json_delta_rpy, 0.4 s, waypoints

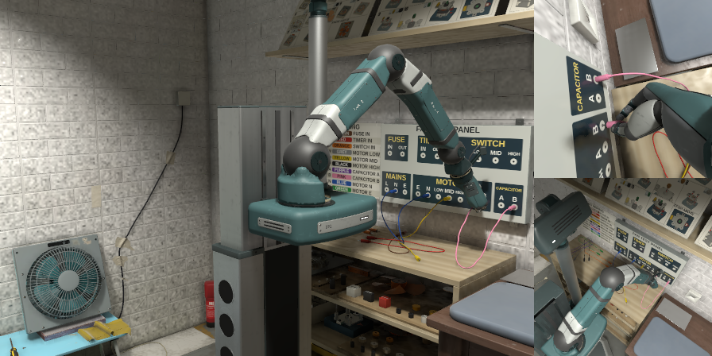R 195 653 163, -27 85 -44, 57 -23 -79, 1, tips 15 34 125, 16 57 126, 6 44 65. Base. Camera 855 -847 457, -74 66 -14, 67 74 -1

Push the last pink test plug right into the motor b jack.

{"arm": {"position": {"x": -0.1, "y": -8.3, "z": 0.3}, "rotation": {"roll": 0.0, "pitch": 0.0, "yaw": -0.5}, "grip": 0.00, "thumb": {"thumb_x": 1.1, "thumb_y": 8.0, "thumb_z": -2.1}, "index": {"index_x": 1.1, "index_y": -7.3, "index_z": -2.2}, "middle": {"middle_x": 0.0, "middle_y": 0.0, "middle_z": 0.1}}}
